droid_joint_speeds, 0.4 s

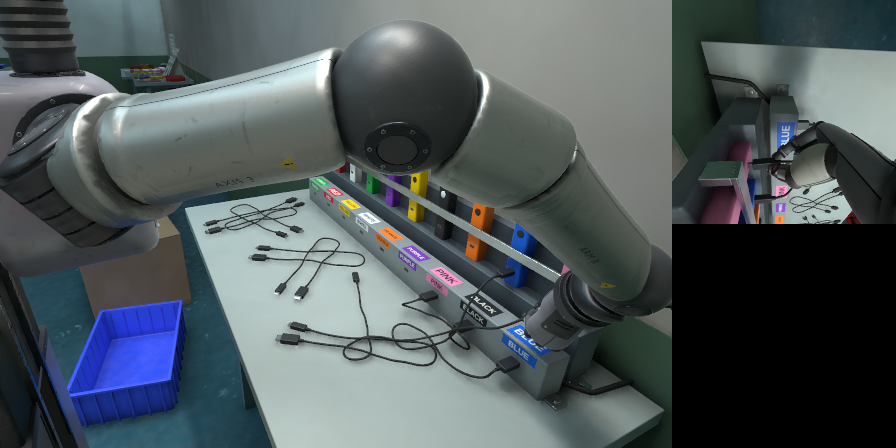R joints 121 46 8 70 12 -51 104, 575 -310 920, 69 66 -30, -43 4 -90, 0, tips 13 33 104, 16 48 106, 5 37 53, -8 36 47. Torso joints 777. Base. Camera 90 -568 1269, 45 78 -43, 87 -49 1

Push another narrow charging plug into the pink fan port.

[0.00, 0.00, 0.00, -0.01, 0.00, -0.01, 0.00, 1.00, -0.001, -0.010, 0.005, -0.002, 0.012, 0.005, 0.000, 0.000, 0.000, 0.000, 0.000, 0.000, 0.000, 0.000, 0.000, 0.000]
